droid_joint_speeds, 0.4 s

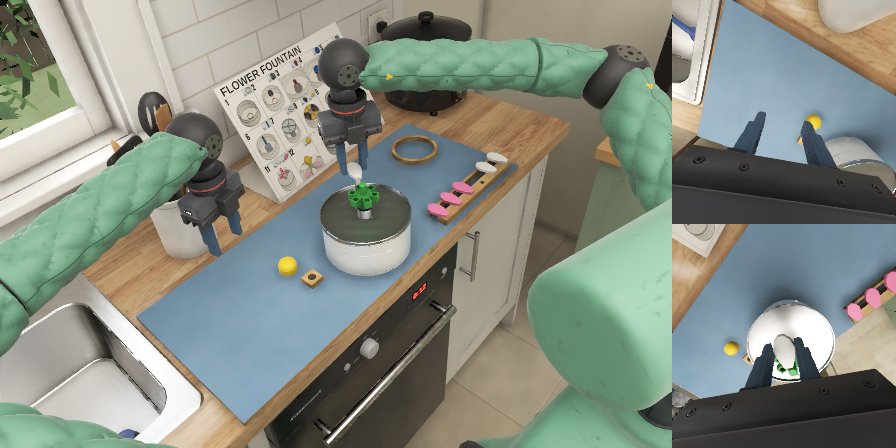R joints 103 28 -83 102 -77 100 -96, 723 -1 188, 0 0 -100, -15 -99 0, 29. L joints 123 55 -110 114 109 -90 89, 685 281 159, -1 0 -100, 56 -83 0, 50. Torso joints 553. Camera -57 337 799, 70 -26 -67, -42 -90 -10

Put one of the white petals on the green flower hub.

[-0.04, 0.01, -0.02, 0.02, -0.04, -0.03, 0.00, 1.00, 0.00, 0.00, 0.00, 0.00, 0.00, 0.00, 0.00, 0.54, 0.000]
